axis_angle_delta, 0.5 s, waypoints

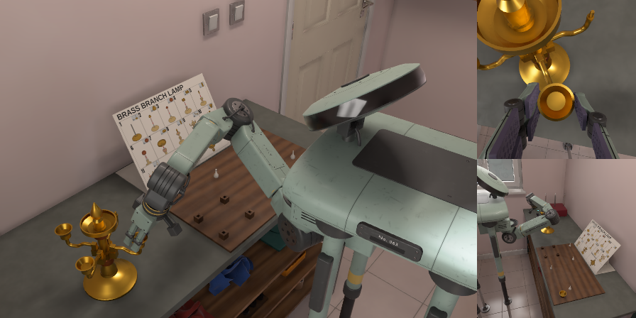R 564 264 1009, 42 6 -90, 7 -100 -3, 43. Base. Camera -133 840 1903, 45 -67 -59, -82 -57 2

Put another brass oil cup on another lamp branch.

position: 0.0 0.1 -0.1; gripper: 6.0
base: 0.0 0.0 0.0
